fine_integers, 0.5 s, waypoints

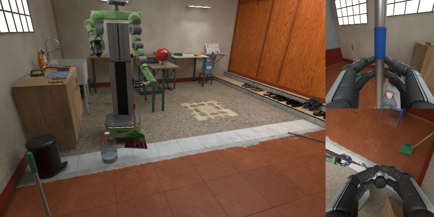R 576 -117 1164, 37 29 -89, 63 -78 1, 0, tips 19 -6 146, 18 7 146, -18 22 146, -18 -19 146. L 499 164 830, 52 -86 0, -86 -52 0, 15, tips 18 15 146, 18 -16 146, -18 -15 146, -18 15 146. Base. Camera 2284 194 1347, -91 14 -39, 14 99 2
57597,-11715,116439,-27451,-9664,-6785,0,1875,-566,14608,1842,739,14617,-1842,2191,14638,-1842,-1948,14647,49914,16376,83049,15981,-8999,15959,1464,1829,1506,14627,1842,-1557,14621,-1842,-1511,14637,-1842,1545,14551,0,0,0

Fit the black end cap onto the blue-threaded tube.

49822,7185,121229,-26308,-11664,-6481,0,1874,-317,14574,1842,458,14495,-1842,1699,14498,-1842,-1475,14517,49887,16410,83120,15976,-8985,15958,16,1835,-1051,13368,1842,2112,12458,-1842,2197,12384,-1842,-1937,12422,-2,8,2
